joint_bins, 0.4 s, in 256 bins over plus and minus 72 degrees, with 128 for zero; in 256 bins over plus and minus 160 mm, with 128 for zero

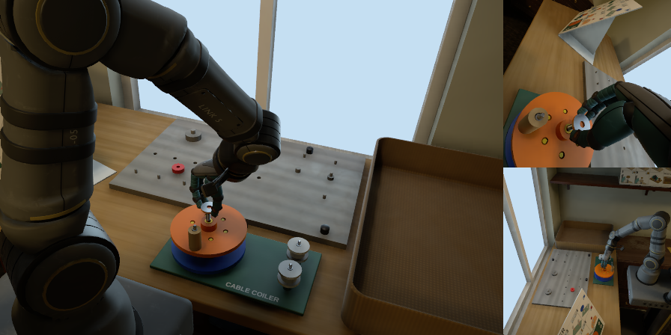R joints 32 3 2 134 48 54 -123, 348 -43 121, 0 0 -100, 50 86 0, 22, tips 12 21 105, 20 55 106, 6 57 106. Torso joints 574. Base. Camera -192 -300 613, 78 26 -56, 34 -94 4

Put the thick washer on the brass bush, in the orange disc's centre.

128 128 128 128 128 128 128 23 128 128 128 128 128 128 128 128 128 128 128 128 128
